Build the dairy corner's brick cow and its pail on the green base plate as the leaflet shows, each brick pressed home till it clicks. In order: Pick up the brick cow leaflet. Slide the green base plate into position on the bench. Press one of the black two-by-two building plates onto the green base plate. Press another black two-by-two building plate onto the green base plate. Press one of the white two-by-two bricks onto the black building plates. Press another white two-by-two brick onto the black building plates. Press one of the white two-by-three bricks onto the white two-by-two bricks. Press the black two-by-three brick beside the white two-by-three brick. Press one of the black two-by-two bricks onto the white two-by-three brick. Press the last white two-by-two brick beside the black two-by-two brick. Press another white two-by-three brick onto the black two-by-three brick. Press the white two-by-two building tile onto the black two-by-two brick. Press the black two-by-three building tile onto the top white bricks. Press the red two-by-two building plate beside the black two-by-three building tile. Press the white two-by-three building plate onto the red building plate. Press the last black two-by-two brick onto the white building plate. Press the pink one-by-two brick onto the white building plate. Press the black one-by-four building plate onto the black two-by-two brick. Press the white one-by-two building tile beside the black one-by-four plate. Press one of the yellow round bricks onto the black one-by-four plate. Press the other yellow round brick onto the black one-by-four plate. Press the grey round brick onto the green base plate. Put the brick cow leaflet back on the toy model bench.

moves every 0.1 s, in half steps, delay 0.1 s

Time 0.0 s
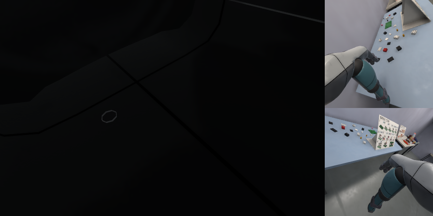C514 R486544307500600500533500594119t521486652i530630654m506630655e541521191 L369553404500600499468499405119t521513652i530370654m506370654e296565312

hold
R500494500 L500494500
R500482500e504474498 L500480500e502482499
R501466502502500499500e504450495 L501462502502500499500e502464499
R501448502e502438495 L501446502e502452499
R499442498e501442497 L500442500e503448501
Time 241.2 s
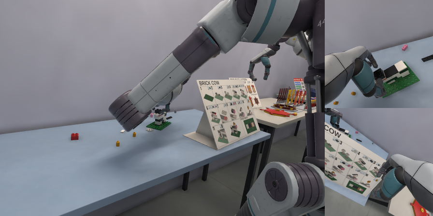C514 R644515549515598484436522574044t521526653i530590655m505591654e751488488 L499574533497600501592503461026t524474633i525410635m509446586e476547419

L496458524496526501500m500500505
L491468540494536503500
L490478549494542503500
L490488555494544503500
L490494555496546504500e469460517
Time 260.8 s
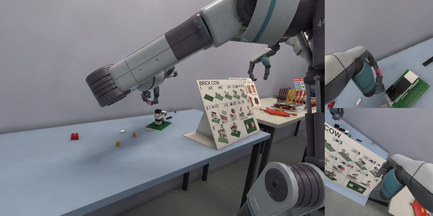C514 R644515549515598484436522574044t521526653i530590655m505591654e751489488 L487567538501600501579500439014t524466633i526420635m509444579e458527415

L541518448496472501500
L525540466496480501500
L513546484497488500500
L504534496
L501514499
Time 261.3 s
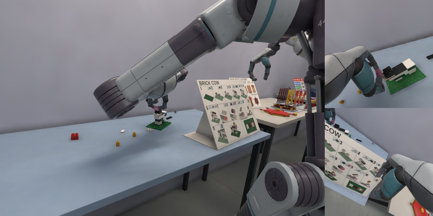C514 R644515549515598484436522574044t521526653i530590655m505591654e751488488 L496572526500600501592500460014t524466633i526420635m509444579e465536413

L500502500
hold
hold
L501504501500498503500
L501508504503496503500
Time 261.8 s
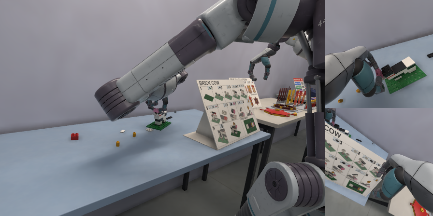C514 R644515549515598484436522574044t521526653i530590655m505591654e751488488 L496574525500600500592500460014t524466633i526420635m509444579e465537413

L501510504503498503500
L500510503
L499508501
L500508500
L500506500
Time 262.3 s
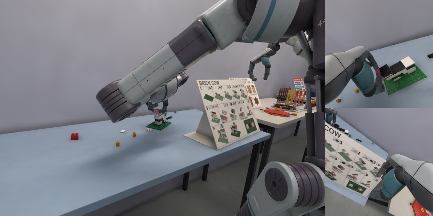C514 R644515549515598484436522574044t521526653i530590655m505591654e751488488 L496576526499600501592502461014t524466633i526420635m509444579e467538414

L501508499
L501510499
L500510500
L500510500
L500512500
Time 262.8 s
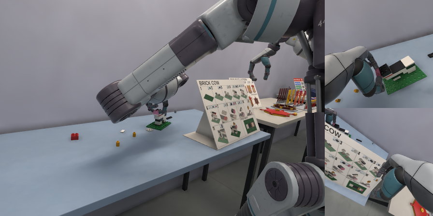C514 R644515549515598484436522574044t521526653i530590655m505591654e751488488 L496577526498600502592502461014t524466633i526420635m509444579e467538413

hold
hold
L500506500t501490497i502512495e496498501
L500500500t500496499i501505499e494496503
Lt500501500i500500501e499498501
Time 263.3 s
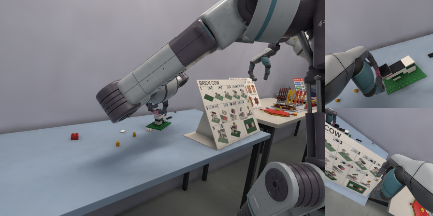C514 R644516549515598484436522574044t521526653i530590655m505591654e751488488 L496577526498600502592502461014t524466633i526420635m509444579e467538413

Li500499500
Lt500501500
Lt500501499i500499499
Lt500503500i500498499
L500496500t500508501i499492499m500501503
L501476501t500508501i499491500m500501508
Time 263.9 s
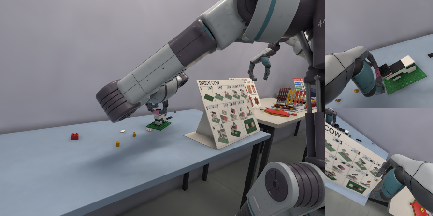C514 R644515549515598484436522574044t521526653i530590655m505591654e751488488 L496577526499600501592502461017t524468633i526417635m509444579e466538413

L501452504t500503500i499495500m500502509
L508444520m500501509
L517452540500504500500m500500506
L527468569500506500500t500499500e521508578
L535482592497506500500m500499502e534514596
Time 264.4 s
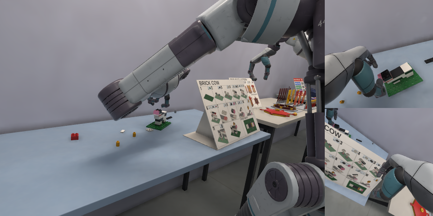C514 R644515549515598484436522574044t521526653i530590655m505591654e751488488 L498567530499600502592502460025t524474633i525410635m509446591e467538420

L544494612499508499500e548516608
L548500622500510500500e555514609
L548502616500510500500e555508600
L544504603501510499500
L534512585501510499500
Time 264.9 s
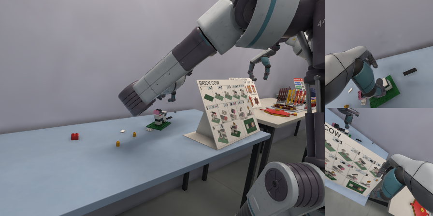C514 R644516549515598484436522574044t521526653i530590655m505591654e750488488 L510565559499600500588501453025t524473633i525410635m509445593e479541448

L527528566501508499500
L520544554503506500500
L517558545503506500500
L513576533503506500500e518514504
L510588524501506499500e516516496
